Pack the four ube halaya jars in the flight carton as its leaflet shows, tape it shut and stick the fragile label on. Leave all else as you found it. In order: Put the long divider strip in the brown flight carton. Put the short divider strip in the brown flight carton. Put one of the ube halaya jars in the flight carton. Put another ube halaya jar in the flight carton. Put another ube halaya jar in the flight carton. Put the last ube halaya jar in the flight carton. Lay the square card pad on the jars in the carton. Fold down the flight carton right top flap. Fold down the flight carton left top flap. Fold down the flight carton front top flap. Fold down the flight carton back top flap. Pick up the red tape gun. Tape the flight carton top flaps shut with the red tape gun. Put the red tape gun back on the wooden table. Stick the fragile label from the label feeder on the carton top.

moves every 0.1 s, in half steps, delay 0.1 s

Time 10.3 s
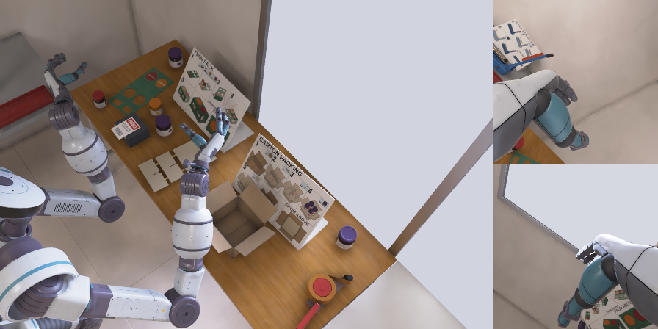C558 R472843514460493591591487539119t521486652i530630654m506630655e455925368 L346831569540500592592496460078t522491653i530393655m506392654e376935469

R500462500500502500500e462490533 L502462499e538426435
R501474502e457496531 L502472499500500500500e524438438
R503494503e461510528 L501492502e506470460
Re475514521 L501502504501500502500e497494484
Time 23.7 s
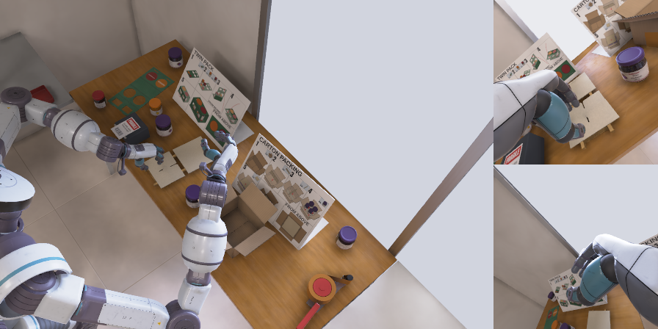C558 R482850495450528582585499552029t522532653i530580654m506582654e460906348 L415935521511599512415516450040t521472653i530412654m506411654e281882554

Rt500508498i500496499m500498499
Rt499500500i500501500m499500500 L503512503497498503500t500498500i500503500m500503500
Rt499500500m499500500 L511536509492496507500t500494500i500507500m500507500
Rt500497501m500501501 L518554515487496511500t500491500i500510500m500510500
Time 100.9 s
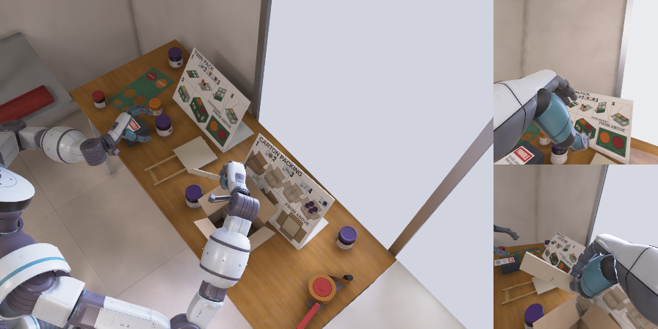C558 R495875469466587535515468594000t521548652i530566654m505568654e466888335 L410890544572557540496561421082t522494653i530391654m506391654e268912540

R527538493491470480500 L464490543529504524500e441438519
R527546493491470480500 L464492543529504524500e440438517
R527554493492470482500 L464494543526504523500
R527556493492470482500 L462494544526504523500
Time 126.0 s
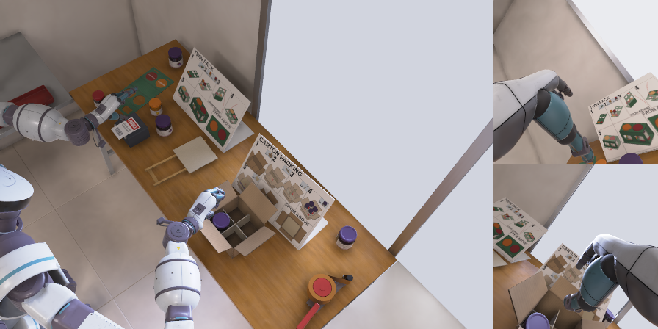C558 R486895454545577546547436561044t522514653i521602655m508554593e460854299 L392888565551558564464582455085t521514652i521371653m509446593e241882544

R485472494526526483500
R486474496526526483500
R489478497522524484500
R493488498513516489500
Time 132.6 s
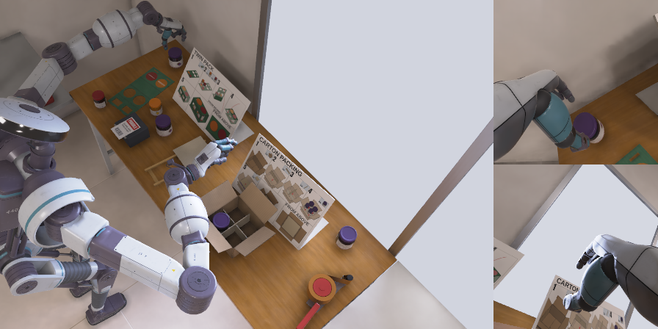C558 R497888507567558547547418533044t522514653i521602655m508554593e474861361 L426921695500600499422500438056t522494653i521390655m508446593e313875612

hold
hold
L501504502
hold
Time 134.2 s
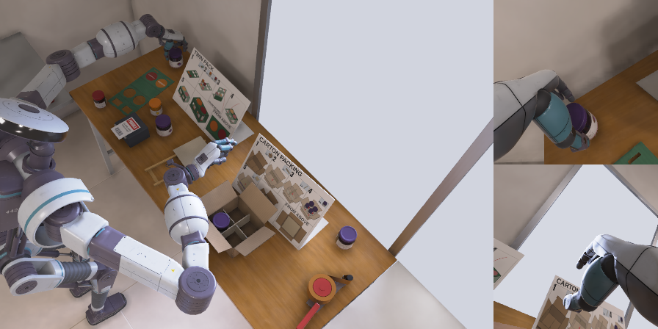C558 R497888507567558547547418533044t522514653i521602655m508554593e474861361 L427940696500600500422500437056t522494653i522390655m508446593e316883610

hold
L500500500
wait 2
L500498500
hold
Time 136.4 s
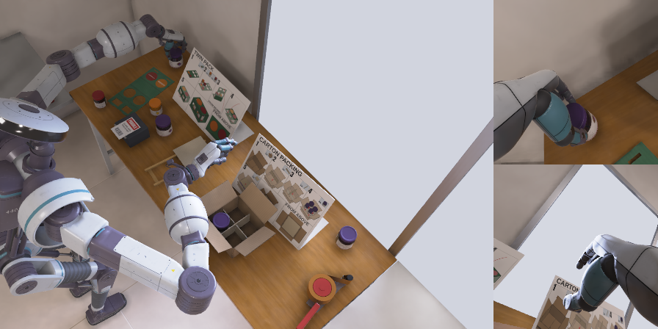C558 R497888507567558547547418533044t522514653i521602655m508554593e474861361 L427940695500600500422500437038t522482653i522401655m508446590e315883610

Lt502465492i504535492m500500496
Lm500500496
Lm500500496
Lm500500496
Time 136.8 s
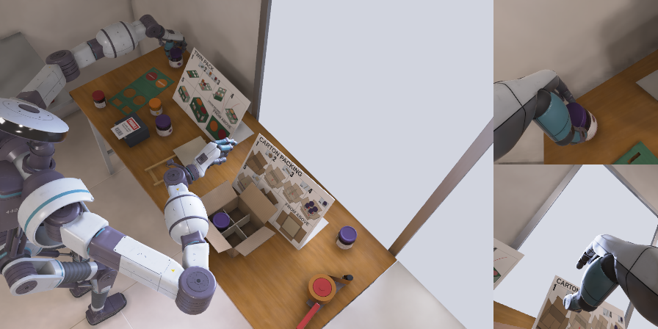C558 R497888507567558547547418533044t522514653i521602655m508554593e474861361 L427940695500600500422500438037t522481653i522401655m508445585e315883610

hold
R503500495 L500494500m500500496
R522500472500506500500 L500472500
R545498445500514500500 L498444492m500499497e484474509
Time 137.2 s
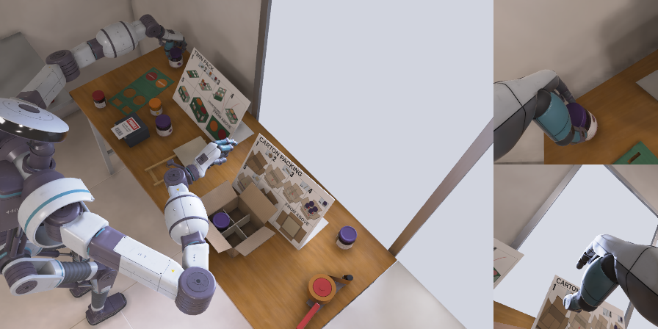C558 R498888506567558546547418533044t522514653i521602655m508554593e473861359 L426939695500600500422500437037t522481653i521401655m508445581e315883610

R557498429500518500500 L492430463502506499500e456472512
R555498425500518500500 L482430432502512499500
R554498428500518500500 L477444409500514500500
R552498435500516500500 L475448403498516501500
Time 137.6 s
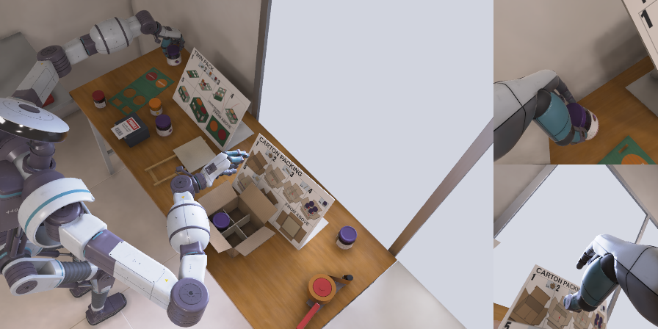C558 R510887490572558538551418526044t522514653i521602655m508554593e467859348 L423926684500600501418501443037t522481653i521401655m508444579e302879612

R535500459500510500500 L475454399498516501500
R513500483 L477454396496516501500
R501498497499502498500 L485452396496516501500e445480499
L494454397496516501500e460480500
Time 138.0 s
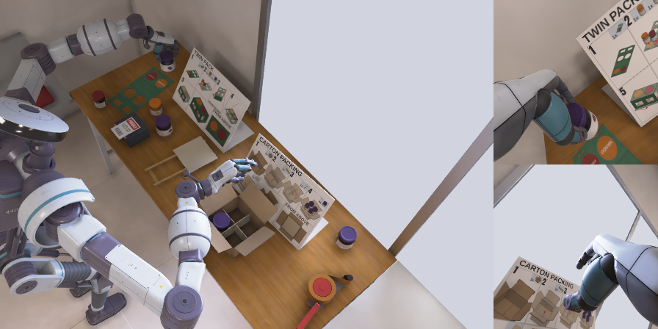C558 R515887485574558534552418524044t522514653i521602655m508554593e465858345 L418917662500600501412501452037t522481653i521401655m508444579e287876612

Re504494505 L504456398498516501500e475484500
L513462397498518501500e487490500
R500500500 L526462399498518501500e503494501
L534466398496516501500e520498504
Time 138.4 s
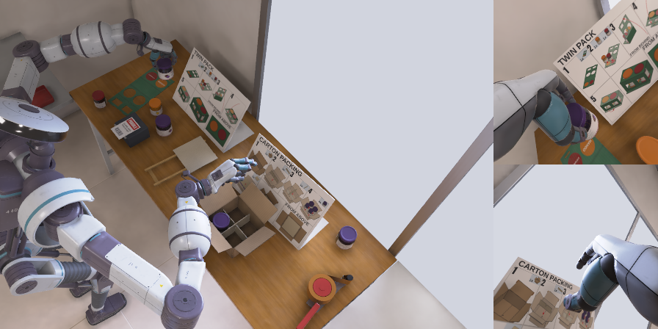C558 R515887485574557534552418524044t522514653i521602655m508554593e465858345 L420910641500600501407501463037t522481653i521401655m508444579e284873612

L545466399498516501500e531500505
L549466400498516501500e544502505
L551468399498516501500e547504503
L551468399498516501500e554502503
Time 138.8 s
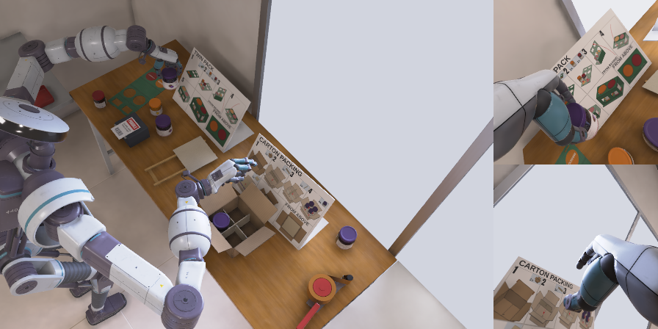C558 R515887485574557534552418524044t522514653i521602655m508554593e465858345 L431903618500600501403500475037t522481653i521401655m508444579e292874613

L551468399500516500500e556502503
L551470399500516500500e559502502
L551468399498516501500e565500500
L552468401498516501500e569498499
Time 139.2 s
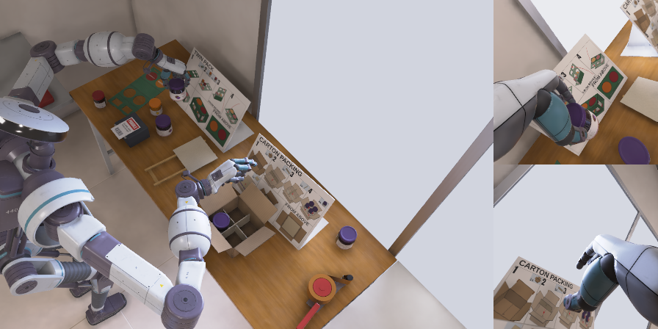C558 R515887485574557534552418524044t522514653i521602655m508554593e465858345 L440898599500600500401500485037t522481653i521401655m508444579e304874613

L551468399500516500500e568500497
L549468400499516498500e573498493
L550468402499516498500e577494492
L550470402500516500500e580494488
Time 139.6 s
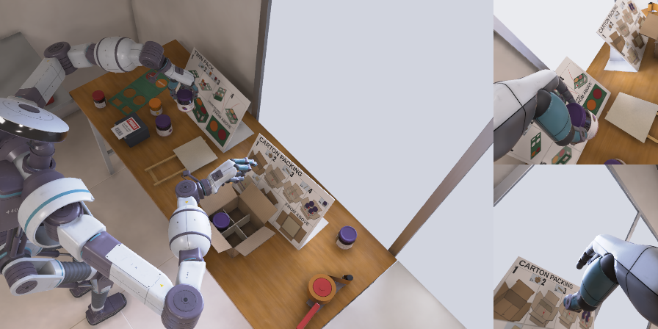C558 R515887485574557534552418524044t522514653i521602655m508554593e465858345 L450892578500600500400500496037t522481653i521401655m508444579e320874612

L551468399500516500500e584492485
L551466399500516500500e584490481
L549470400500516500500e584488479
L545472407500516500500e579488476
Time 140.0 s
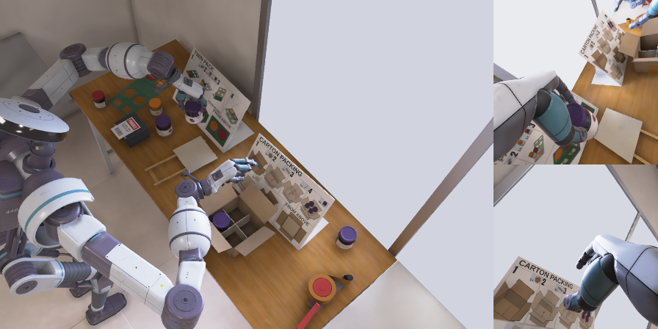C558 R515887485575557534552418524044t522514653i521602655m508554593e465858345 L461886557500600500400500508037t522481653i521401655m508444579e338872608

L529480442e549494484
L512488479499504498500e519498494
Le498500501
hold
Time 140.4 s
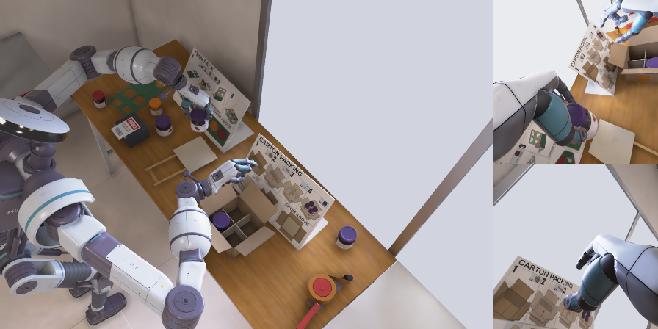C558 R515888485574557534552418524044t522514653i521602655m508554593e465858345 L464884550500600500401500513037t522481653i521401655m508444579e344871605

L498496501
B500498500
B499495500
B498491500
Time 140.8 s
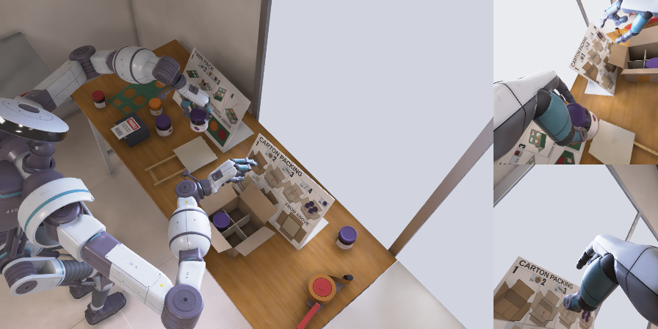C558 R515887484574557534552418524044t522514653i521602655m508554593e466858345 L465884549500600500401500512037t522481653i521401655m508444579e344871605

B498487500
B497484500
B497481500
B496477500
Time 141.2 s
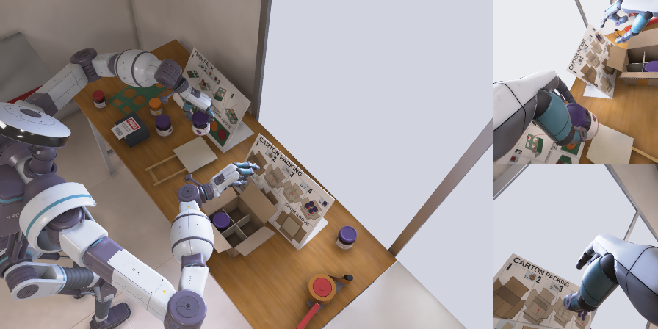C558 R519887477574557534552418524044t522514653i521602655m508554593e469858339 L468884543500600500401500512037t522481653i521401655m508444579e347871599

B496474500
L499496498 B495472500
B495469500
B494467500
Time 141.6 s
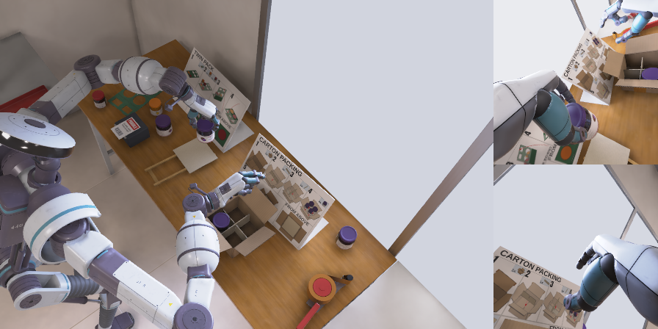C558 R524887468574557534552418524044t522514653i521602655m508554593e474857329 L473884533500600500401500512037t522481653i521401655m508444579e353871589

B494465500
B493463500
B493461500
B493460500
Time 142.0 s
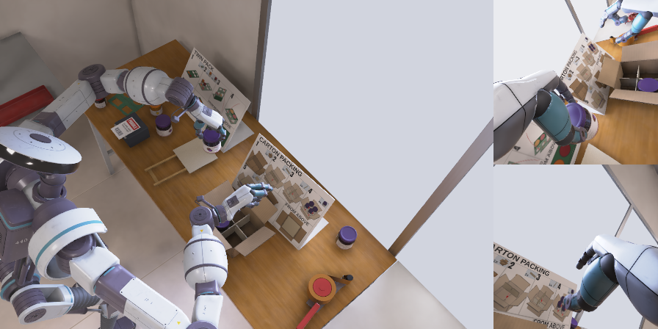C558 R532887455574557534552418524044t522514653i521602655m508554593e482857315 L481884520500600500401500512037t522481653i521401655m508444579e360871575

B494460500
Lt501466492m500500499 B493460500
B493460500
B493460500
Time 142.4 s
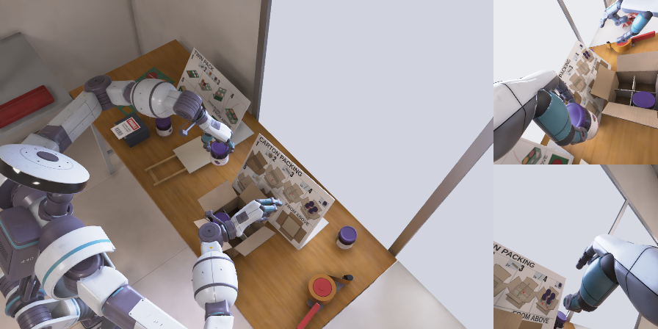C558 R540888439574557534552418524044t522514653i521602655m508554593e490857300 L489884505500600500401500512037t522481653i521401655m508444579e369871560

B493460500
B493461500
B494462500
B494464500
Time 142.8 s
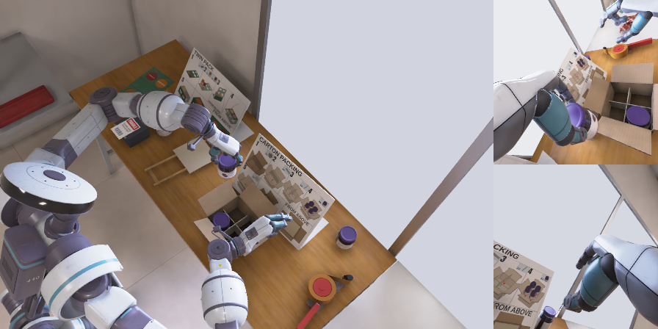C558 R548887425574557534552418524044t522514653i521602655m508554593e498857285 L497884490500600500401500512037t522481653i521401655m508444579e377871546

B494466500
B495469500
B495472500
B496474500
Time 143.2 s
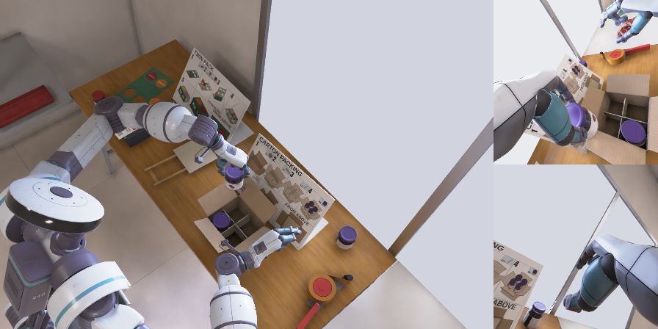C558 R555888412574557534552418524044t522514653i521602655m508554593e505857274 L504884477500600500401500512037t522481653i521401655m508444579e383871534

B496477500
B497480500
B497483500
B498487500
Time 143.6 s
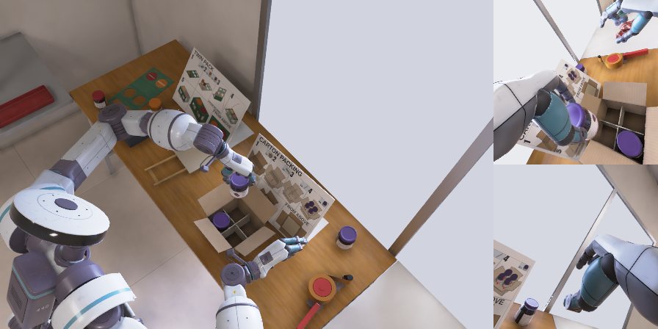C558 R559888405574557534552418524044t522514653i521602655m508554593e509857266 L508884470500600500401500512037t522481653i521401655m508444579e388871526

B498491500
B499494500
hold
hold
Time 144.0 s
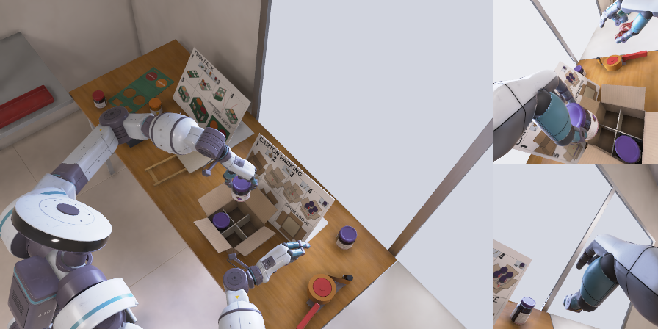C558 R560887403574557534552418524044t522514653i521602655m508554593e510857263 L509884468500600500401500512037t522481653i521401655m508444579e389871524

hold
L497528503
L493560504
L491582505
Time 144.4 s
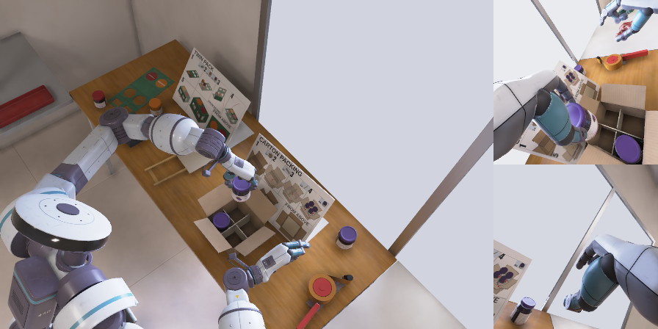C558 R560888403574557534552418524044t522514653i521602655m508554593e510858264 L509891469500600500401500512037t522481653i521401655m508444579e387875524

L492576507
L492576507e475534500
L491570505e477530499
L495544504e485520499
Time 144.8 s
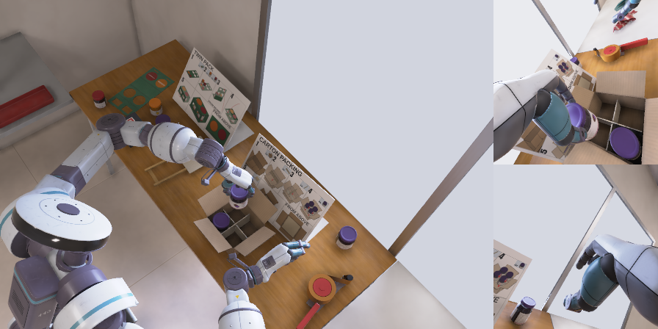C558 R560888403574557534552418524044t522514653i521602655m508554593e510858264 L507907470500600500401500512037t522481653i521401655m508444579e382883523

Le496506499
hold
hold
hold
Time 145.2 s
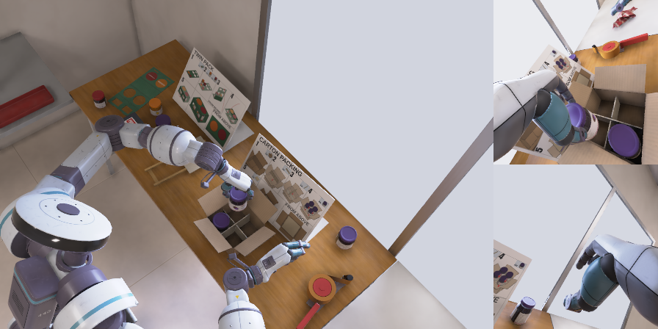C558 R560887403574557534552418524044t522514653i521602655m508554593e510858263 L507909470500600500401500512037t522481653i521401655m508444579e381884523

hold
L496502489506498498500
L493508479511498494500
L494522481
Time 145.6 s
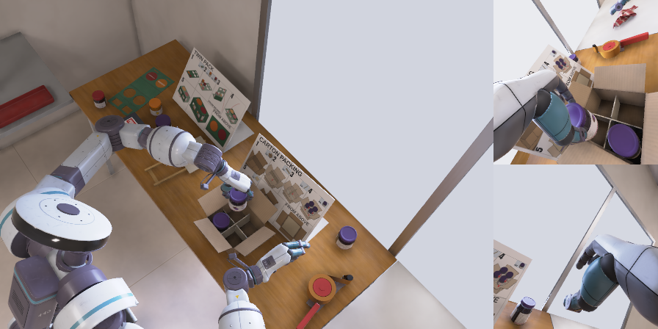C558 R560888403574557534552418524044t522514653i521602655m508554593e510858264 L507910469502600503401502512037t521481653i521401655m508444579e381884523

L497534490505500496500
L499546498
L498552501
L499558503
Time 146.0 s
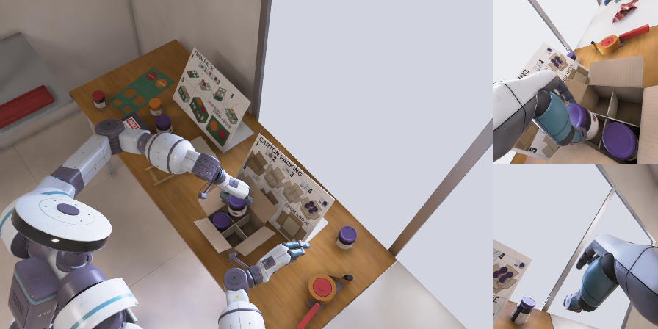C558 R560888403574557534552418524044t522514653i521602655m508554593e510858263 L507921468503600505401503512037t521481653i521401655m508444579e379890522

L498560501e485524494
L497562499e487524494
L499556498e489524493
L499548498e491522492
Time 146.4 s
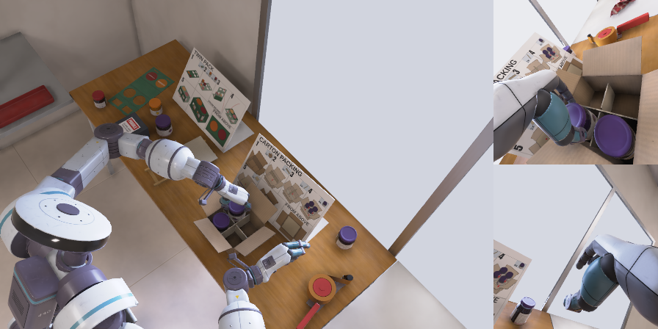C558 R560888403574557534552418524044t522514653i521602655m508554593e510858264 L506933468503600505401503511037t521481653i521401655m508444579e377895520

L500530500e494514496
L498516501e497508497
Le498502501
L500502500
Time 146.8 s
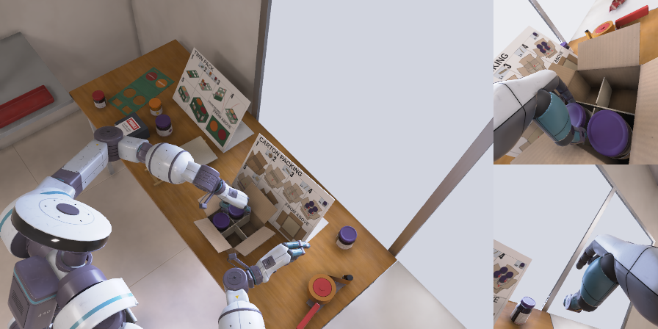C558 R560887403574557534552418524044t522514653i521602655m508554593e510857264 L506937468503600505401503511037t521481653i521401655m508444579e376897520

hold
hold
L500504500t501474495i503527495
Lt500491499i501509499
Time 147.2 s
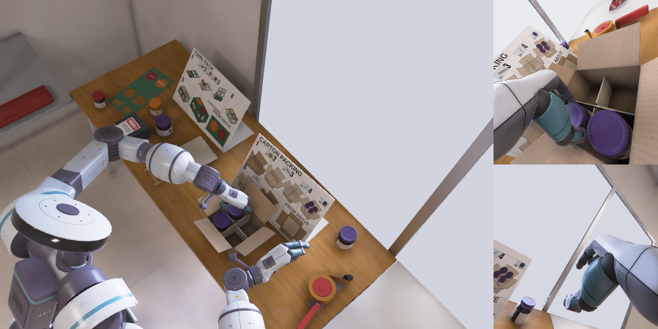C558 R560887403574557534552418524044t522514653i521602655m508554593e510858264 L507937468503600505401502511038t521481653i521401655m508444579e377897520

Lt500501500i500499500
hold
Lt500501500
Li500501500
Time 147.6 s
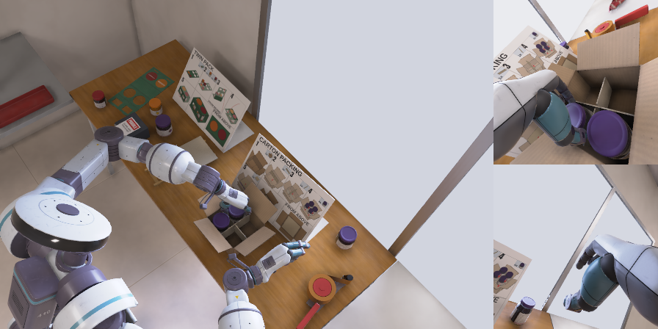C558 R560887403574557534552418524044t522514653i521602655m508554593e510858264 L507937467503600505401502511041t522483653i521399655m508444579e377897520

Lt499503500i500498500
Lt499504500i500497500
Li500497500
Lt499504500
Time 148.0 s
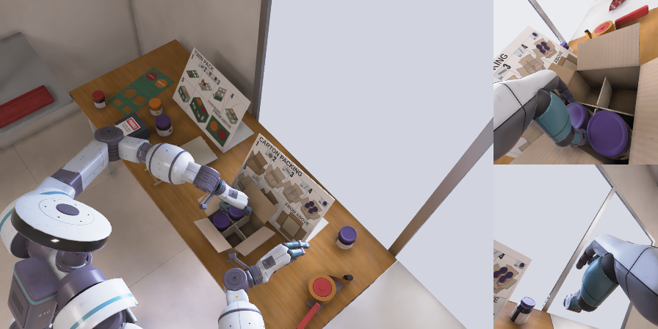C558 R560887403574557534552418524044t522514653i521602655m508554593e510858264 L507937467503600505401502511044t522485653i521396655m508444579e377897520

hold
Li500501500
hold
R503500501t500499500i500501500 L499502503t499502500
R523512518492494509500t500496500i500505500 L499480503
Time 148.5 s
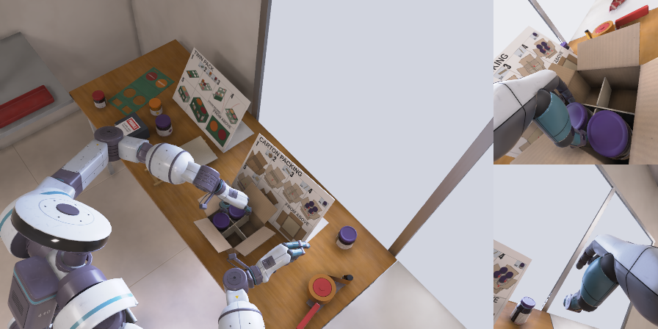C558 R560887403574557534552418524044t522514653i521602655m508554593e510858264 L507937468503600505401503511046t521487653i521396655m508444579e376897520

R550526538485488518500t500492500i500508500 L501448502
R567532550480486523500t500492500i500508500 L501416502t499500500
R572534552479484526500e523484537 L497404503t501500500i500501500m500501505e511452515
R570534553480484528500 L487406517502494493500t501499500i500502500m500502509e488454521
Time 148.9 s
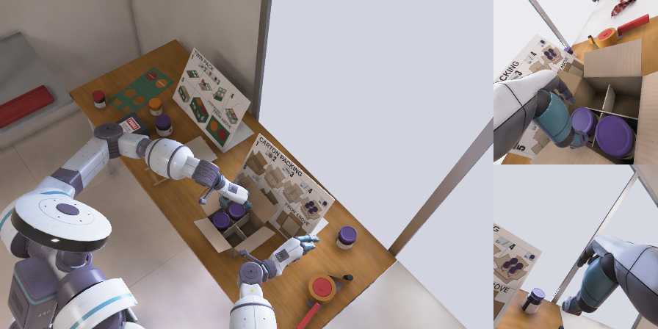C558 R572895412562572532561431539056t521506653i521610655m508554593e514856269 L506923468504600506401503511047t521488653i521396655m508445579e378891522

R570534553480484528500 L475416531506484485500m500502509
R568536554477482526500 L460430545506478479500t500498500m500500508
R571534555477482526500 L454436551507476477500m500499506
R571534555479484526500e533470575 L449448557509476476500
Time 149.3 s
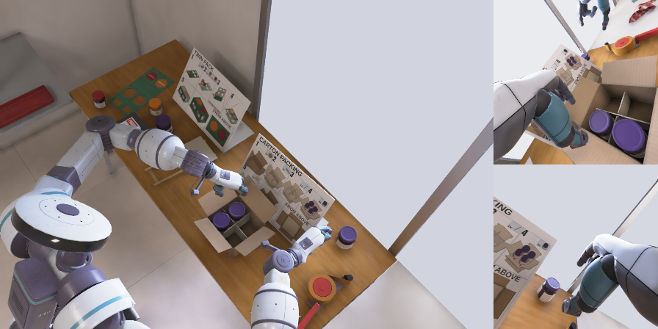C558 R586903422543587525567451556057t521505653i521611655m508554593e521853281 L500907477516598511401517498044t521486653i521398655m508446590e367886526

R572534554479484526500e534464586 L448456559511476475500
R572536554479484526500e534460596 L447466564510476473500m500500501
R572540554479484526500 L444478567508474474500
R573530556479486526500 L441478572508474474500
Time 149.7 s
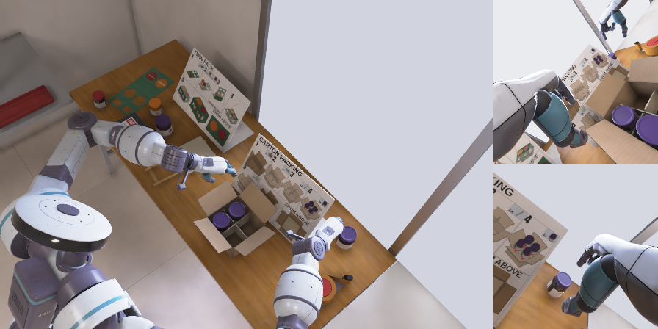C558 R600911433523596516566473570057t521505653i521611655m508554593e528845301 L489898490531592521408535482044t521486653i521398655m508446593e349886528

R572534554479486526500 L439484570511476475500e404498496
R569534551480486523500 L443488565510476478500e410494496
R564532548482486521500 L448488561510478478500
R548528539487490517500 L450488560510478478500
